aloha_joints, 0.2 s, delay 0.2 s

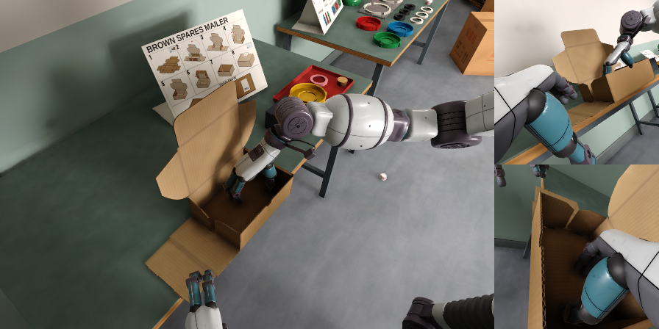R joints 40 24 -43 97 46 -65 -16, 627 14 802, 0 0 -100, 53 85 0, 68, tips 22 13 153, 30 102 154, 6 101 154. L joints -7 27 12 101 112 -47 -76, 511 318 809, 45 -56 -70, -65 34 -69, 106, tips 21 5 154, 30 -121 155, 6 -121 154. Torso joints 543. Base. Camera 296 481 1540, 41 -54 -74, -80 -60 0
[-0.118, 0.474, 0.210, 1.755, 1.959, -0.814, -1.325, 0.89, 0.021, 0.005, 0.154, 0.030, -0.121, 0.155, 0.006, -0.121, 0.154, 0.695, 0.417, -0.757, 1.701, 0.800, -1.134, -0.279, 0.57, 0.022, 0.013, 0.153, 0.030, 0.102, 0.154, 0.006, 0.101, 0.154, 0.543, 0.000, 0.000, 0.000]

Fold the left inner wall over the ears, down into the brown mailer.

[-0.060, 0.382, 0.283, 1.488, 2.109, -1.120, -1.800, 0.88, 0.021, 0.004, 0.154, 0.030, -0.121, 0.155, 0.006, -0.120, 0.154, 0.683, 0.417, -0.758, 1.685, 0.802, -1.108, -0.296, 0.57, 0.022, 0.014, 0.153, 0.030, 0.102, 0.154, 0.006, 0.103, 0.155, 0.543, 0.000, 0.000, 0.000]
